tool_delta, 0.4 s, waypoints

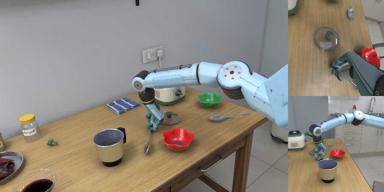R -18 589 942, -42 91 3, 90 42 -6, 0, tips 16 42 124, 25 53 125, 7 54 125, -10 43 56, -22 41 51. Camera 1370, -3 41 91, 100 8 0

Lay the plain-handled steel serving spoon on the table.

R500501501500500500500t507538478i494483491m497479486r500499501l501499501
